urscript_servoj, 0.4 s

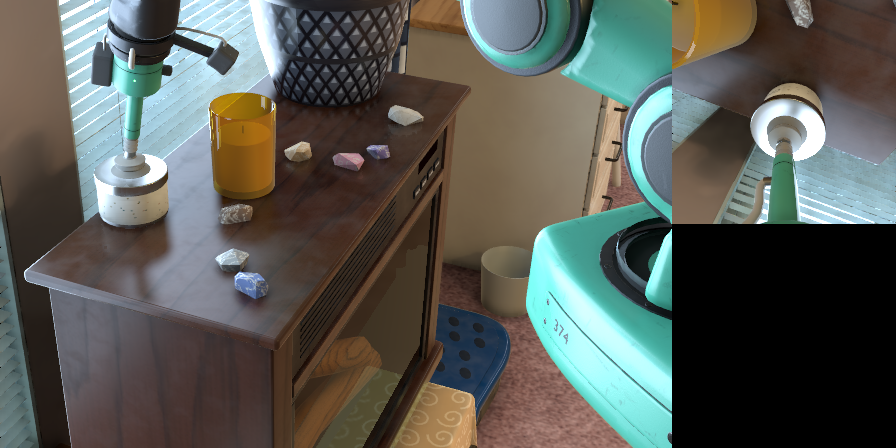R joints 69 69 -5 54 0 48 -44, 298 -624 1123, 8 -23 -97, 42 89 -18, 40. Torso joints 967. Camera 553 420 1691, -39 -77 -51, -90 44 3
servoj([1.2025, 1.1998, -0.0916, 0.9492, -0.0083, 0.8332, -0.7750])
rq_move(0)
set_torso([0.967])

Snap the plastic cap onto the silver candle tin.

servoj([1.2011, 1.1055, -0.0807, 1.0323, -0.0086, 0.8342, -0.7739])
